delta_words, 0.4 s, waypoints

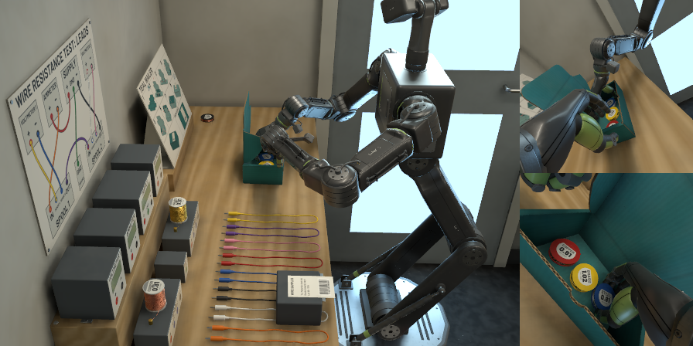R 23 1033 1786, -3 99 10, -98 -1 -19, 48, tips 14 14 124, 21 77 125, 3 78 126, -13 71 122, -28 73 109. L 61 934 1611, 4 95 30, 6 29 -95, 40, tips 15 -19 124, 21 -74 126, 4 -74 125, -12 -75 122, -28 -77 109. Base. Camera 1051, 0 53 85, 100 0 0

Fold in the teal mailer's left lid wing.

R right 3 down 12 away 1 tipright 1 close 15t503532492i500483497m501488497r500500500l500500500 L left 6 down 38 away 18 tipnear 9 cw 8 tipleft 3t500500500i500500500r500500500l500500500 B500500500
